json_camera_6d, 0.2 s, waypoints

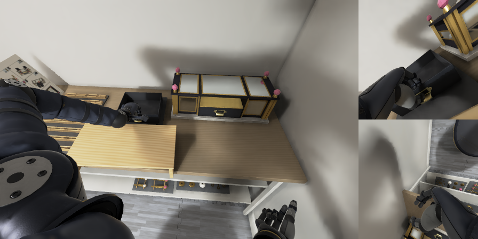R 309 248 450, 68 -55 49, 12 74 66, 30, tips 15 24 124, 24 69 125, 6 69 125, -10 40 66, -21 39 59. L -226 -18 868, 1 40 91, -3 91 -40, 11, tips 15 -33 124, 24 -61 125, 6 -58 126, -10 -41 66, -21 -39 60. Base. Head 34 46. Camera 672, 0 -69 -72
{"right": {"position": [0.309, 0.248, 0.450], "rotation": [0.727, 0.391, -0.564, 0.118, 0.739, 0.664], "gripper": 0.030, "thumb": [0.015, 0.024, 0.124], "index": [0.024, 0.069, 0.125], "middle": [0.006, 0.069, 0.125], "ring": [-0.010, 0.040, 0.066], "little": [-0.021, 0.039, 0.059]}, "left": {"position": [-0.226, -0.018, 0.868], "rotation": [1.000, 0.021, -0.022, -0.028, 0.914, -0.404], "gripper": 0.011, "thumb": [0.015, -0.033, 0.124], "index": [0.024, -0.061, 0.125], "middle": [0.006, -0.058, 0.126], "ring": [-0.010, -0.041, 0.066], "little": [-0.021, -0.039, 0.060]}, "base": [0.000, 0.000, 0.000], "head": [0.585, 0.805]}

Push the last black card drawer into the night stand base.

{"right": {"position": [0.309, 0.248, 0.450], "rotation": [0.727, 0.391, -0.564, 0.118, 0.739, 0.664], "gripper": 0.030, "thumb": [0.015, 0.024, 0.124], "index": [0.024, 0.069, 0.125], "middle": [0.006, 0.069, 0.125], "ring": [-0.010, 0.040, 0.066], "little": [-0.021, 0.039, 0.059]}, "left": {"position": [-0.226, -0.018, 0.868], "rotation": [1.000, 0.021, -0.022, -0.028, 0.914, -0.404], "gripper": 0.003, "thumb": [0.015, -0.037, 0.124], "index": [0.024, -0.057, 0.125], "middle": [0.006, -0.052, 0.126], "ring": [-0.010, -0.041, 0.066], "little": [-0.021, -0.039, 0.060]}, "base": [0.000, 0.000, 0.000], "head": [0.583, 0.805]}
